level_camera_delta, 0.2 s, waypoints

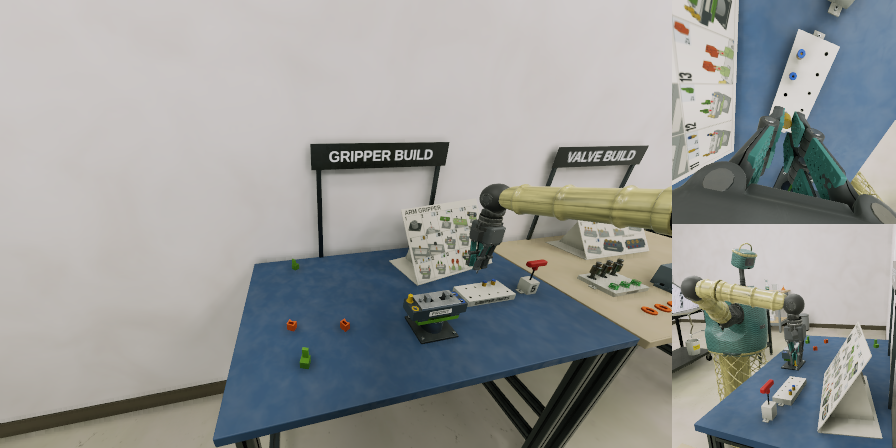R 488 423 660, 0 100 0, 25 0 -97, 11. Base. Camera 560, 0 39 92, 100 0 0

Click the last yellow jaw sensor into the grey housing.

R466460476499486500489
